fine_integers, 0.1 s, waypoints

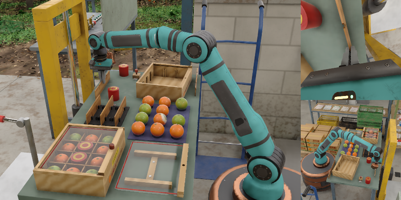R 922 -233 849, -1 0 -100, 99 12 0, 3. Base. Camera 225 1265 1570, 25 -85 -46, -96 -27 -2
92217,-23297,84920,-20848,-23435,32,325,0,0,0

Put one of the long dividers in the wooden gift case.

91307,-23551,91468,-21003,-23428,34,0,-20,-36,1
